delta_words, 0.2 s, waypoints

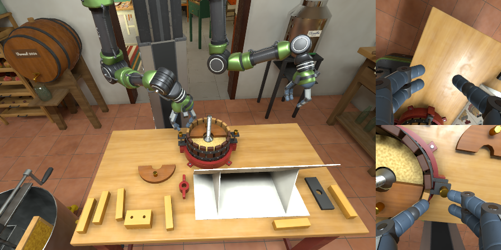R -42 566 601, -4 100 -5, -96 -5 -26, 27, tips 0 -22 146, 12 21 147, -12 21 147. L 465 517 693, 0 100 0, 36 0 -93, 40, tips 0 29 146, 12 -27 147, -12 -28 147. Base. Camera 730, -2 68 73, 100 3 0

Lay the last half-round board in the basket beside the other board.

R left 52 down 17 near 43 cw 10 tipright 1 open 1t500499500i500501500m500501500 L right 0 open 1t500500500i500500500m500500500 B500500500
